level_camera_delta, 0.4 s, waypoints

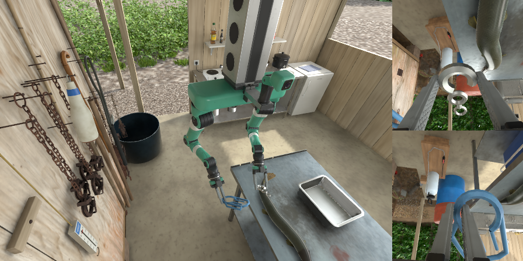R 173 1048 570, 33 67 -67, 92 -6 40, 12. L 427 1048 664, 6 68 -73, 99 6 13, 60. Base. Camera 1251, 1 65 76, 100 -1 0

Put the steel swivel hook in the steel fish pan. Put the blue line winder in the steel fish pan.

R500500500500500500496 L500500500500500500490 B560505625
